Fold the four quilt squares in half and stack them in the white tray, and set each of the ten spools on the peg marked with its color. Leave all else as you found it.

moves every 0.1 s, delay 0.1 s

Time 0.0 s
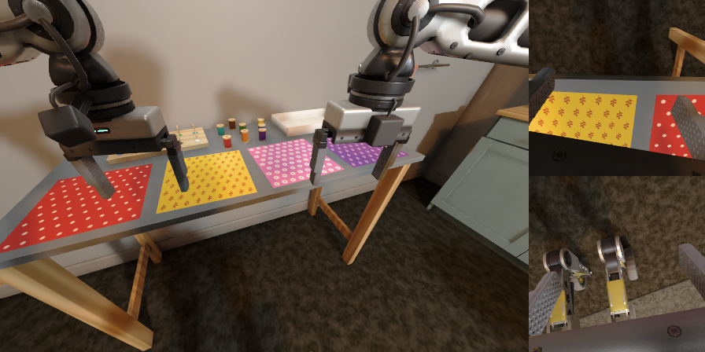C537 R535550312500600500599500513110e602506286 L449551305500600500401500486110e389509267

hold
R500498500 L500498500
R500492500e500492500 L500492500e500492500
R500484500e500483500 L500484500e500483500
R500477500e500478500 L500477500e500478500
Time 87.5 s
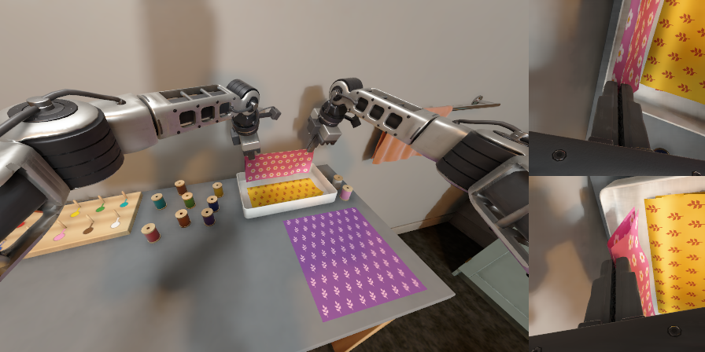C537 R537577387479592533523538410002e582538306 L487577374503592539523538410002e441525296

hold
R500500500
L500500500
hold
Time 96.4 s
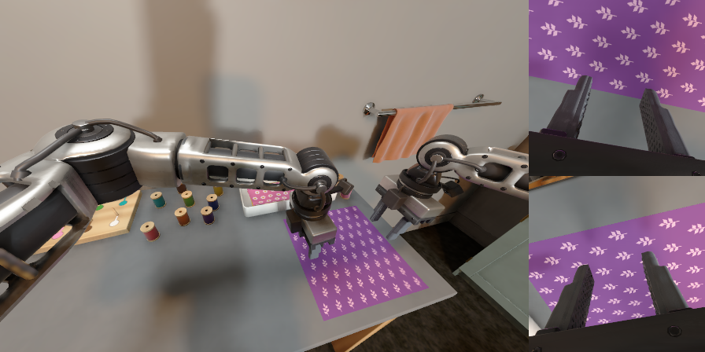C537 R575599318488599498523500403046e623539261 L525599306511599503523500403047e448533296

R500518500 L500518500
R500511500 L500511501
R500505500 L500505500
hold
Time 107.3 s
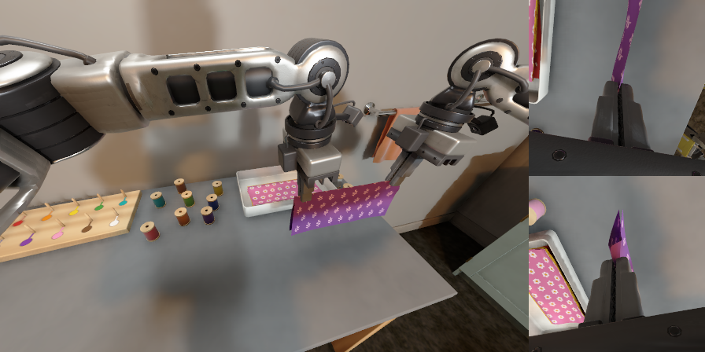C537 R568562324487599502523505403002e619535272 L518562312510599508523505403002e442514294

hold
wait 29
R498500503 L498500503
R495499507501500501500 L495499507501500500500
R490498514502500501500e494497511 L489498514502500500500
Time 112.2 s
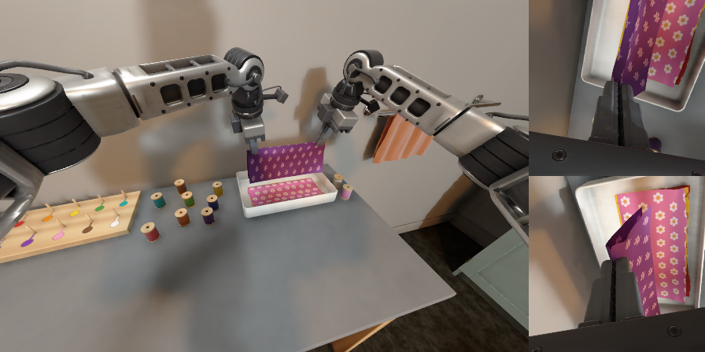C537 R540565378480594527523532408002e586536304 L490565365504594534523532408002e438520295

R493518525506500501500 L494518525506500501500
R495520519 L495520519
R497520513 L497520513502500500500
R498515508 L498515508
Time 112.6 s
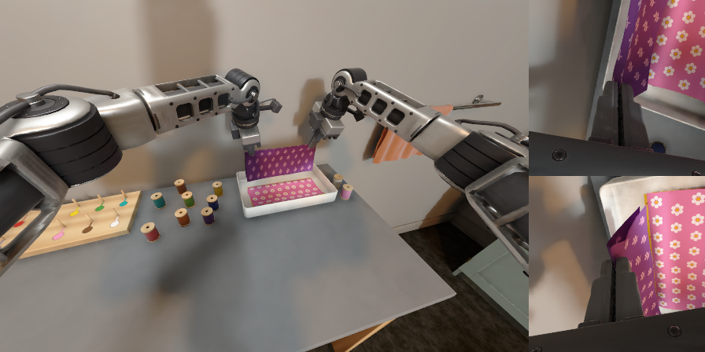C537 R537574387479592532523536410002e581539306 L488574374503592539523537410002e441525296

R499510504501500500500 L499509504
R500504501 L500504501
L500501500
R500500500
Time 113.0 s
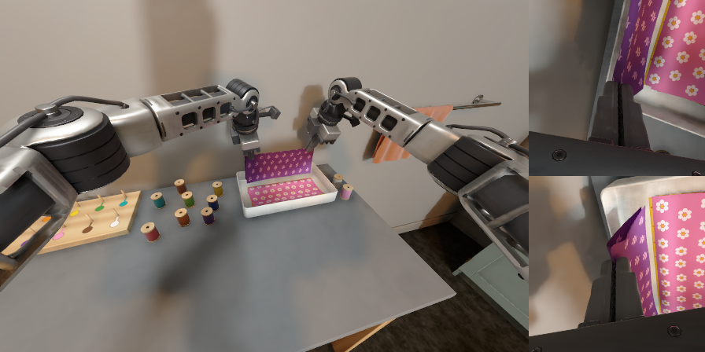C537 R537576387479592533523537410002e580540306 L487576375503592539523537410002e442527296

hold
hold
hold
hold
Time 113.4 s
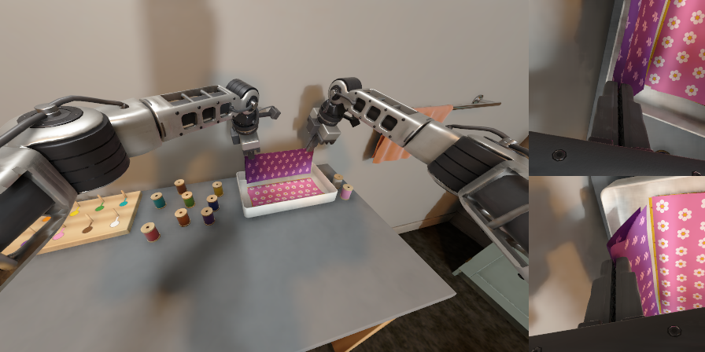C537 R537576387479592533523537410002e580540306 L487576375503592539523537410002e442527296

hold
hold
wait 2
R500501500 L500502500
R500503499 L500504499
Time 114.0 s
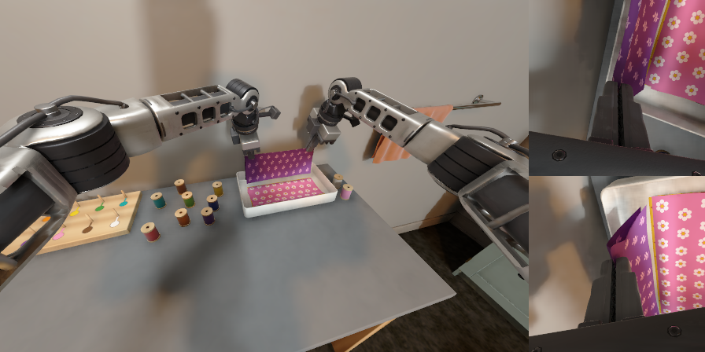C537 R537576387479592533523537410002e580540306 L487576375503592539523537410002e442527296

R501507498500501500500 L500506498
R502509496 L500508496
R502509493 L501510493
R502509491 L502509491
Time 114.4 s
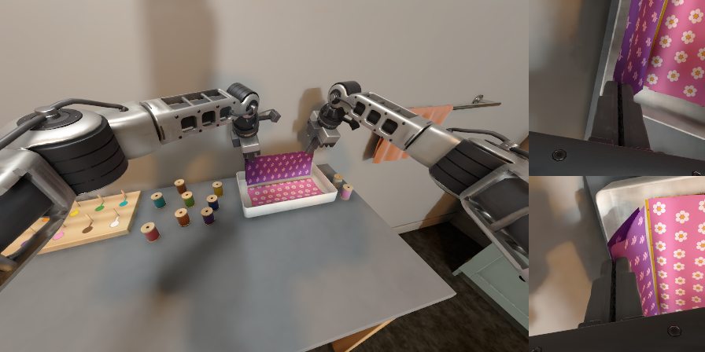C537 R537579386479592533522537410002e583542305 L488579373503592539523537410002e440528296

R503509489499500500500 L503508489499500500500
R504509488 L503508488
R503508488498500500500 L502509488498500500500
R502508489 L503509488498500500500
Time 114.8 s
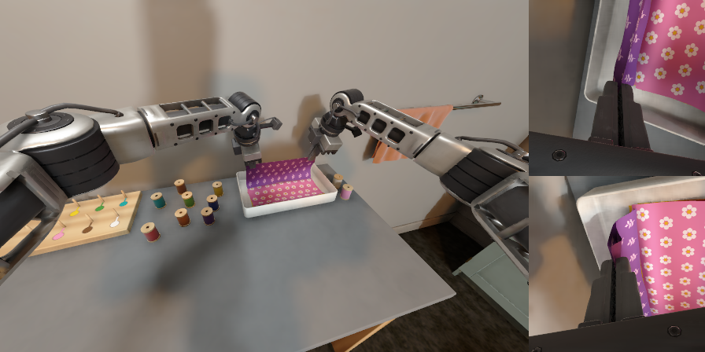C537 R539582381479592532522536410002e587545303 L489582369503592538523536410002e437529296

R503509489498500499500 L503509489498499500500
R503510488498500499500 L502509489498500499500
R503510488498500500500 L502509489498500499500
R503509489498500500500 L503509489498500500500
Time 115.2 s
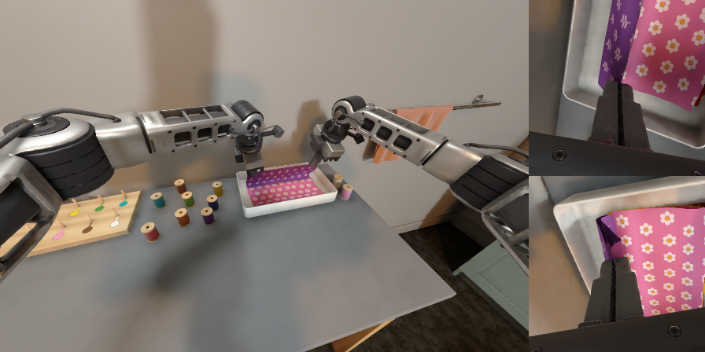C537 R540587376480594529523533409002e591547300 L490586363504594535523533409002e434530296

R503509489498500500500 L503510489498500500500
R503510489498500499500 L502510488498500499500
R502510489497500499500 L502510489498500499500
R503510490 L503510490498500500500
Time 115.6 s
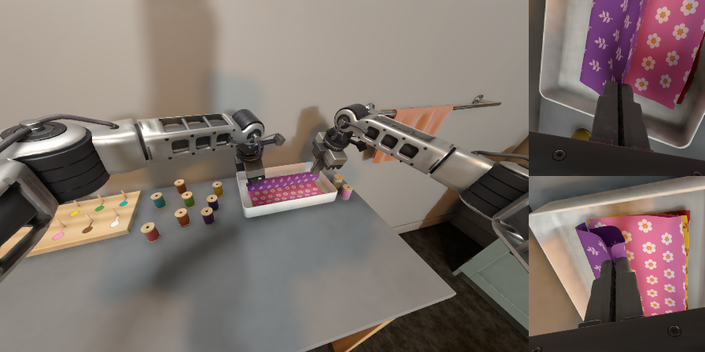C537 R541591371481594526523531408002e593548298 L491591358504595532524530408002e432532296

R504511490498500500500 L503510489498500500500
R503511489498500499500 L503510489498500500500
R502510489498500499500 L502510490498500499500
R503509490498500499500 L502510490498500499500
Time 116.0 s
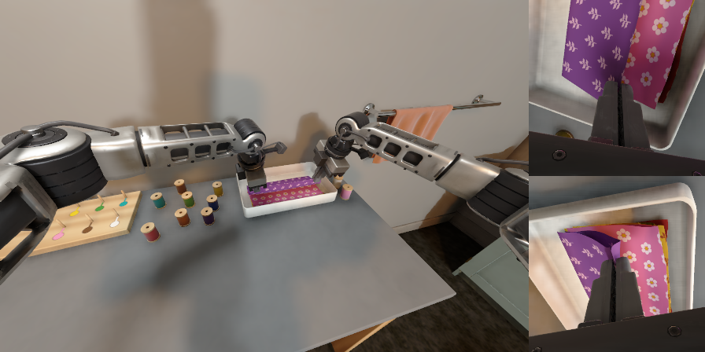C537 R542596366482596523523527407002e596550296 L493596353505596529524527407002e432533296

R502509491498500500500 L502509490498500500500
R502508492498500500500 L502508491498500500500
R502505494 L502506494
R501503496 L501503497
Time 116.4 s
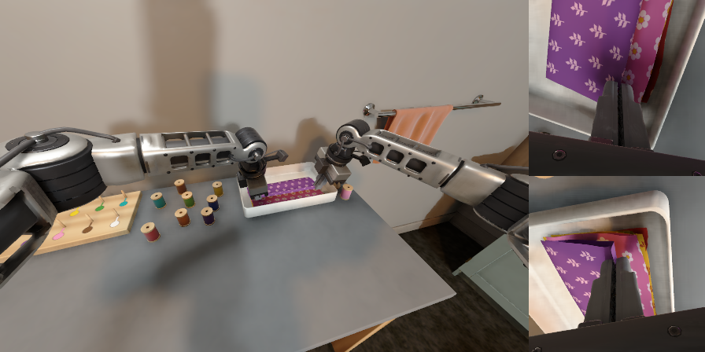C537 R543599363482596521523525406002e598551294 L493599350505596527524525406002e431535296

hold
hold
hold
L500500500
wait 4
R500500500500500500520 L500500500500500500520
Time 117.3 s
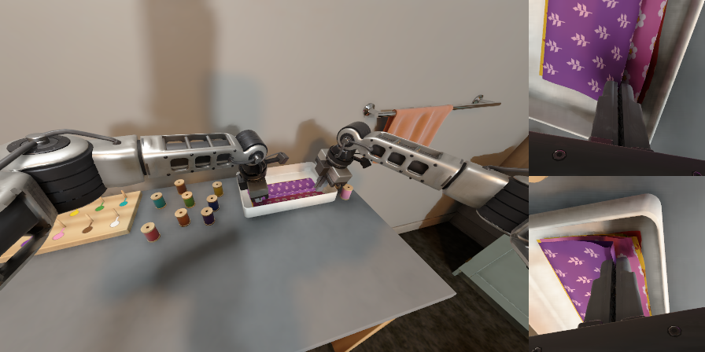C537 R543600362482596521523525406002e598551294 L493599349506596527524525406002e431535296

hold
hold
hold
hold
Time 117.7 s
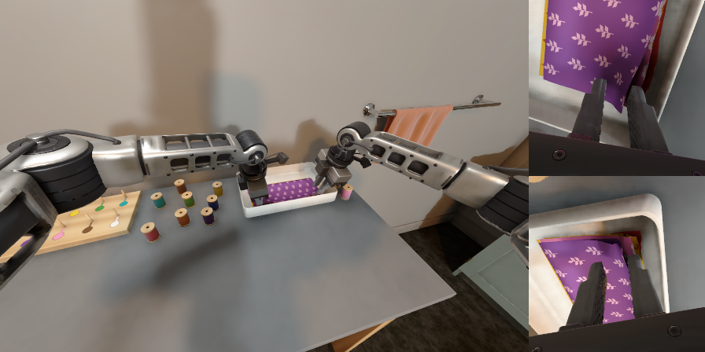C537 R543600362482596521523525406022e598551294 L493599349505596527524525406022e431535296

hold
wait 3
R500497500 L500497500499500500500
R500492500499499499500 L500493500
R500485500498499499500 L500485500499500499500
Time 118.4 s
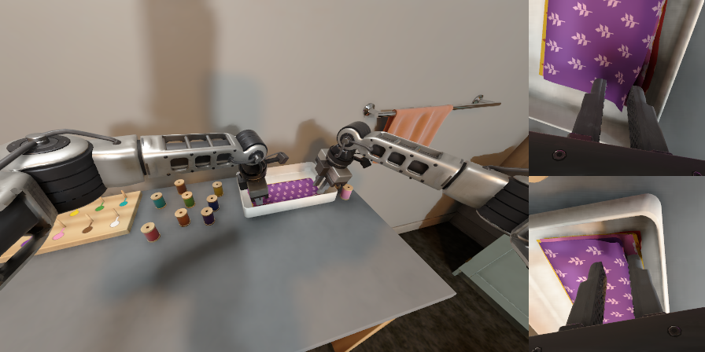C537 R543598362482596520524524406022e598550294 L493598349505596526524524406022e431534296

R500479500498500499503 L500480500498500499500
R501477498498500499500 L499478500497498498500
R502479496497501499505 L499480500497496497503
R504484492497502499500 L496485502498492496500
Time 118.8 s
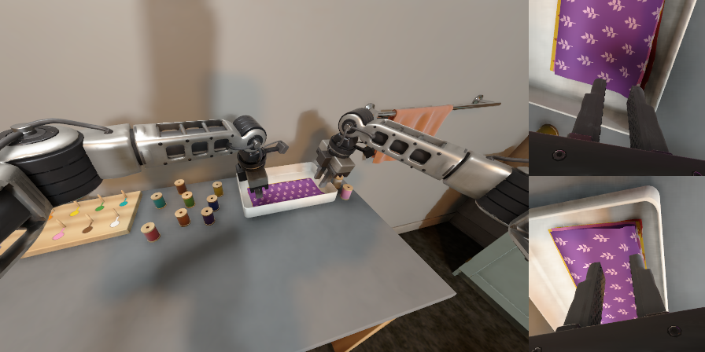C537 R544589361484597517524520405030e597547296 L493589349508597523527520406025e430531295

R505488490497503498505e505491498 L495491503499488494500
R506491488497503498500 L495494502499487493500
R505492488497503498506 L495495502499487493505
R505492488498503498500 L495494503499487493500
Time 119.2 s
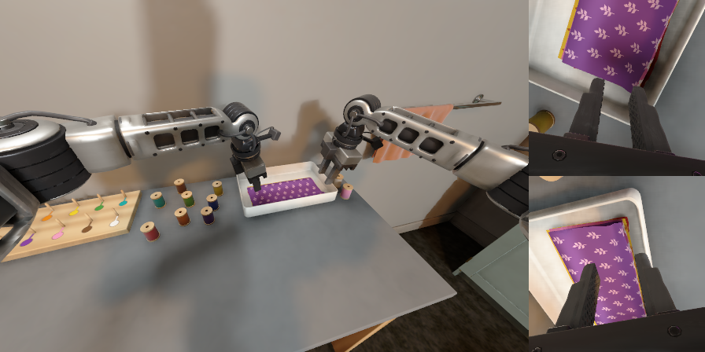C537 R546584356487598513520516403041e599543295 L491585350513596523546515413030e426530295

R505492488498503499506 L495495503498487493500
R505492487497503499500 L495495503498488493500
R505492488497504498505 L495495503499488493504
R506492488497504498500 L495495503499487494500
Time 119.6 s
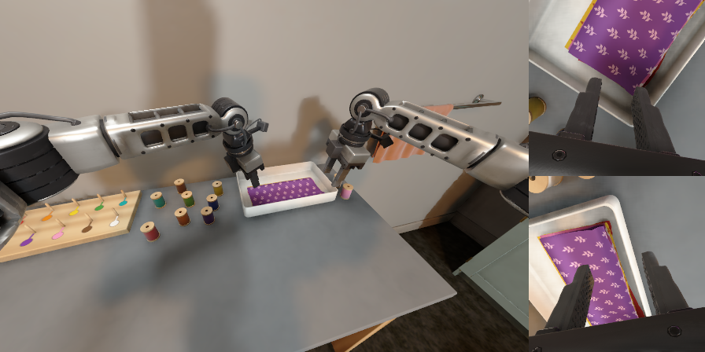C537 R548580351489599511516512402052e602541293 L489583352518595524561508421034e422530294

R505492487497503498508 L494495503499487494500
R505493483498503498500 L494495504499488494500
R505493479498504498510 L493497504500488495504
R506493475498505499500 L492498505502488497500e494495498
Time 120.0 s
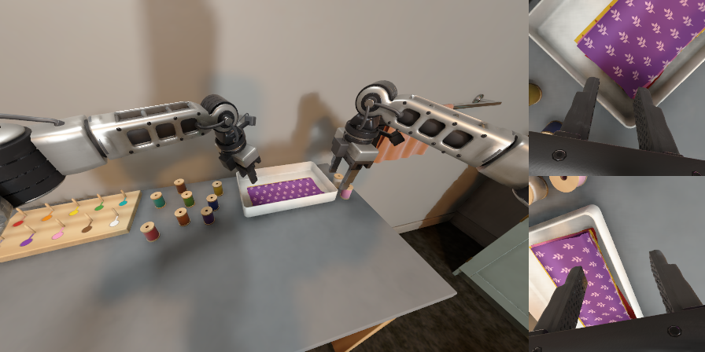C537 R550577344493599508511509401070e605540291 L486581353522594526576500435038e419530292

R506494471497505499510 L491499506503488498500
R505494469497505498500 L490499507503488499500
R504493469497505498510 L491499507503488499503
R505493469498505499500 L491500507503488499500
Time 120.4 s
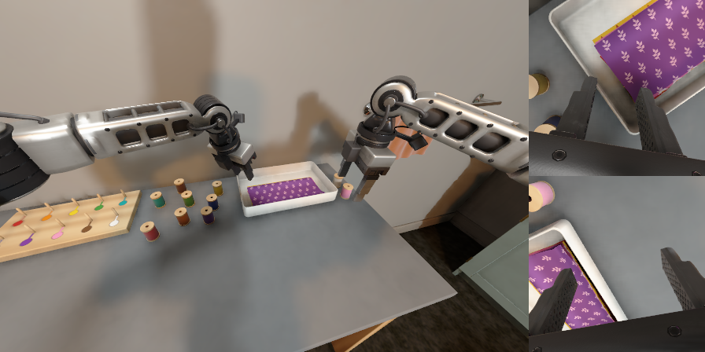C537 R553574332496600505503505400090e610539285 L483580356519592534587500450041e416528291

R506494469498505498510 L490500506503488499500
R505494469497505498500 L490500506503488498500
R505494470497504498508 L490499506503488498503
R504495473498504499500 L492500506503490499500
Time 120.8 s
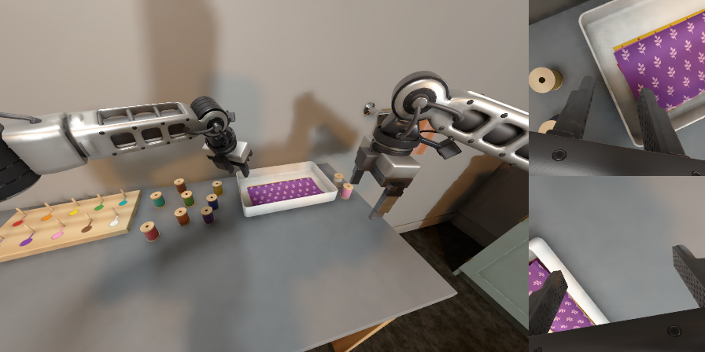C537 R555571318499600502496502400108e614537279 L478580359514590541594500467044e414528291

R504496476498504499500 L493500505502491499500
R503497483498503499500 L494500503502493499500
R501498490 L496500502501496500500
hold
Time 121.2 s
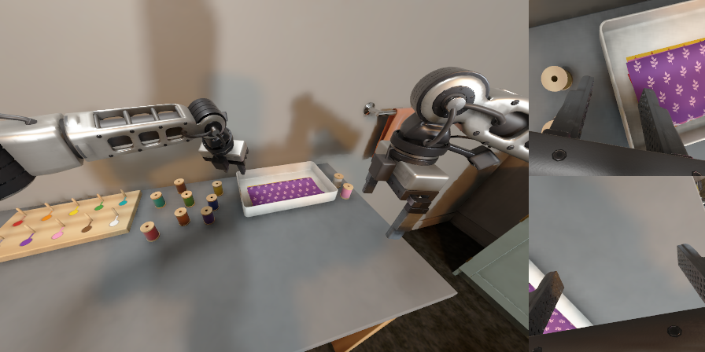C537 R556569309500600500491500400108e617536276 L475580361510588546598500479044e414528290

hold
R500500500
hold
B500500499
B500500489
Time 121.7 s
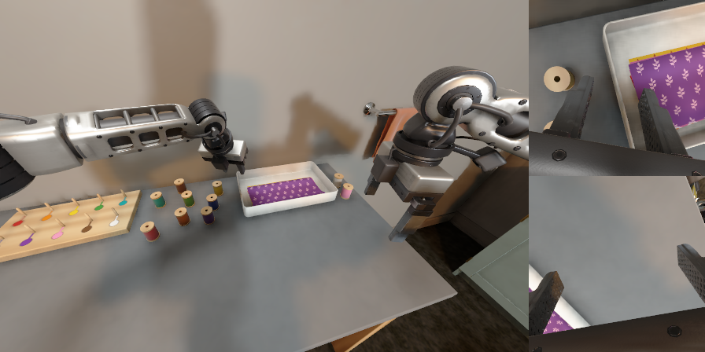C537 R556569308500600500491500400108e617536276 L475580361510589545598500479044e414528290

B500500472
R501500500 L501500500 B500500456
R502500500 L502500500 B500500449
B500500453
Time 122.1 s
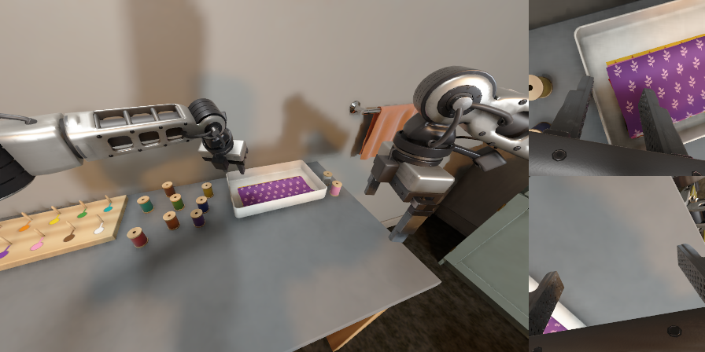C537 R557569308500600500491500400108e617536275 L475580361510589545598500479044e414528290

B500500466
L499500500 B500500484
R498500500 L498500500 B500500496
B500500499
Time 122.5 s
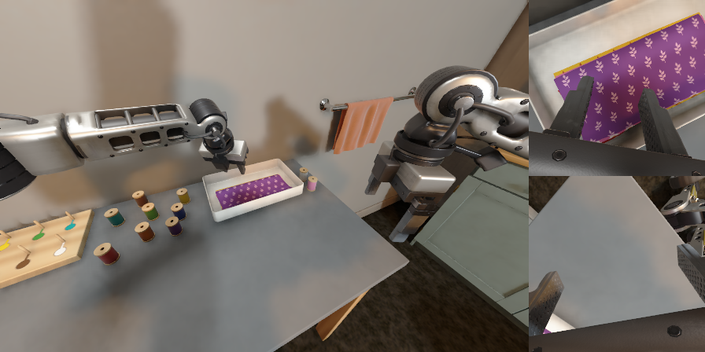C537 R556569308500600500491500400108e617536275 L475580361510589545598500479044e414528290

R500500500 B500500498
B500500496
B500500493
B500500491
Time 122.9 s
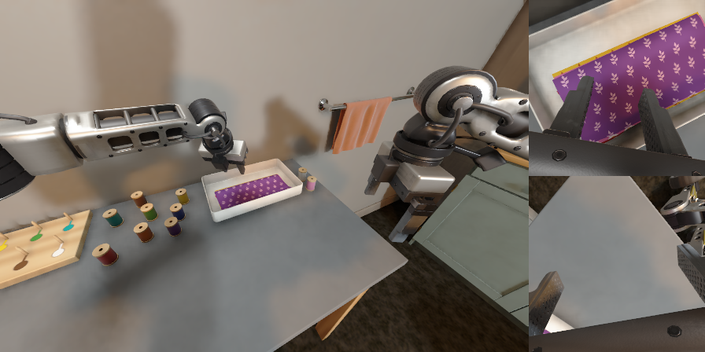C537 R556569308500600500491500400108e617536275 L475580361510589545598500479044e414528291

B500500491
B500500490
B500500488
B500500487
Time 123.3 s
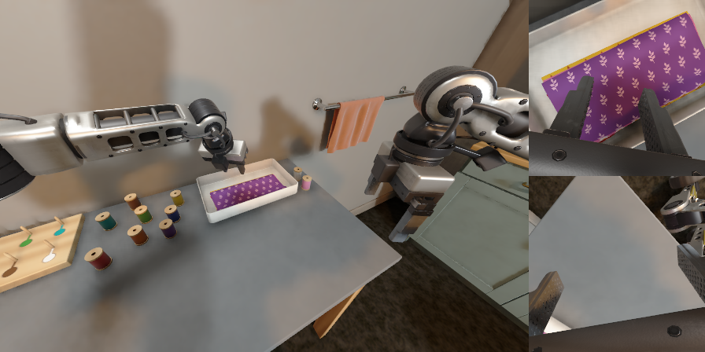C537 R557569308500600500491500400108e617536276 L475580361510589545598500479044e414528290

B500500486
B500500485
B500500485
B500500484
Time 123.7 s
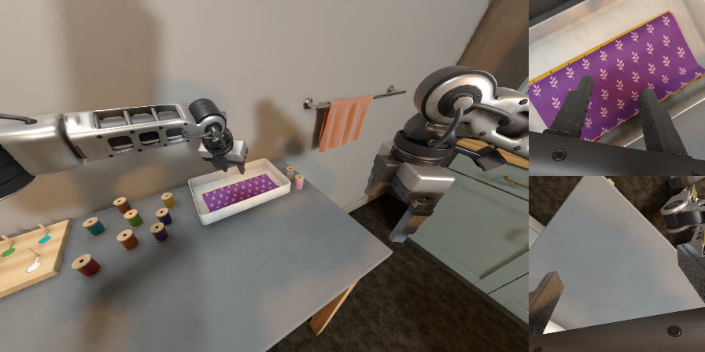C537 R556569308500600500491500400108e617536276 L475580361510589545598500479044e414528290

B500500483
B500500483
B500500483
B500500483
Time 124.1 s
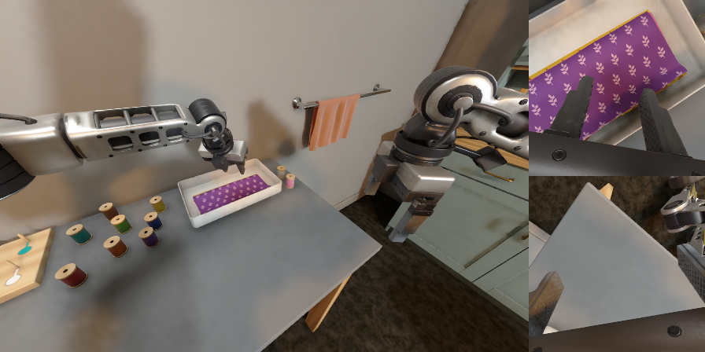C537 R557569308500600500491500400108e617536276 L475580361510589545598500479044e414528290

B500500483
B500500483
B500500483
B500500483
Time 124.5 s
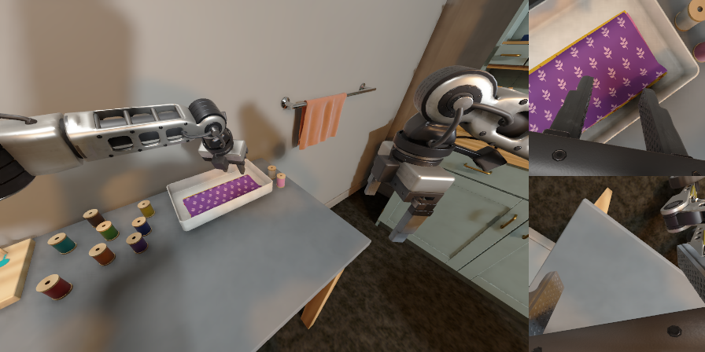C537 R557569308500600500491500400108e617536275 L475580361510589545598500479044e414528291

B500500484
B500500485
B500500485
B500500486
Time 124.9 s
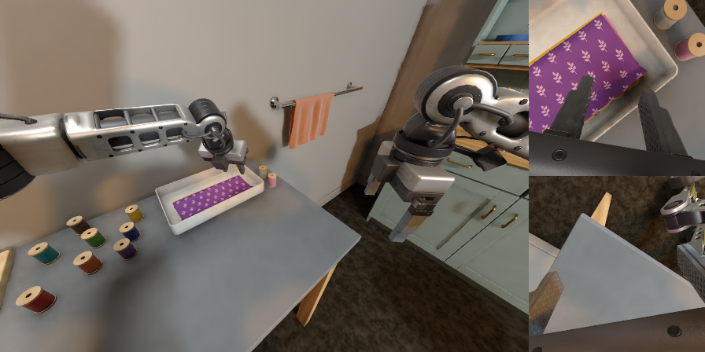C537 R557569308500600500491500400108e617536275 L475580361510589545598500479044e414528291

B500500487
B500500488
B500500490
B500500491
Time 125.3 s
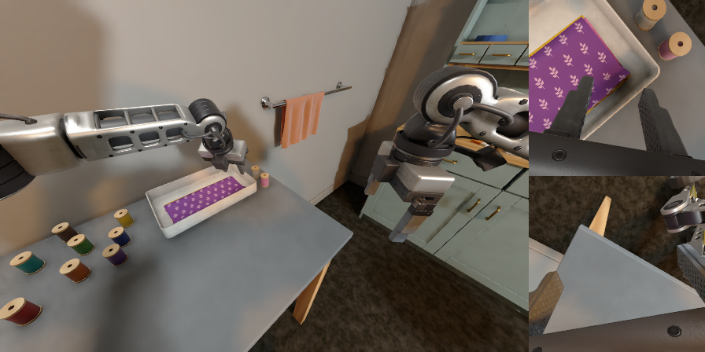C537 R556569308500600500491500400108e617536276 L475580361510589545598500479044e414528290

B500500492
B500500493
B500500495
B500500497
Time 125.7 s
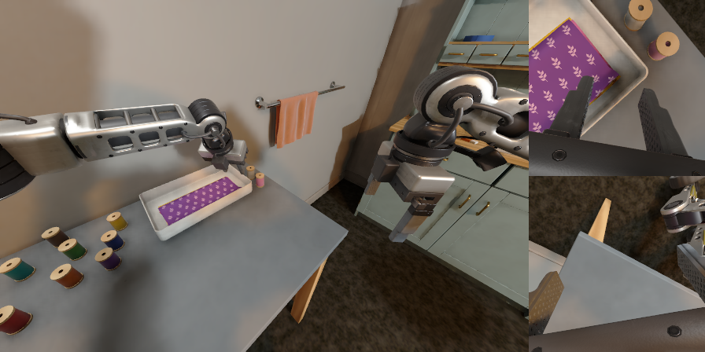C537 R556569308500600500491500400108e617536276 L475580361510589545598500479044e414528290

hold
hold
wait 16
L502501502
L505502505500501500500
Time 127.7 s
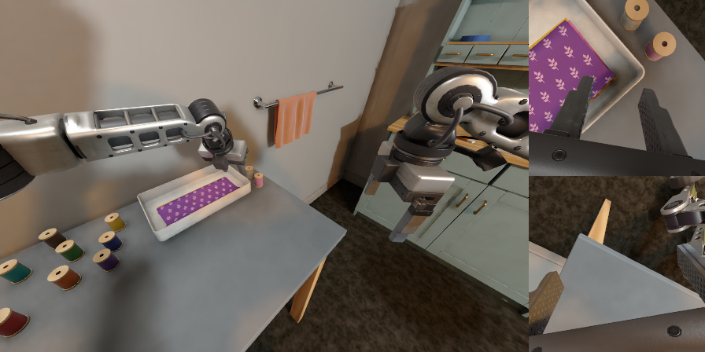C537 R557569308500600500491500400108e617536276 L475580361510588546598500479044e414528291

L510504509501503500500
L514505513501504500500
L517507516501504500500
L519508518501505499500
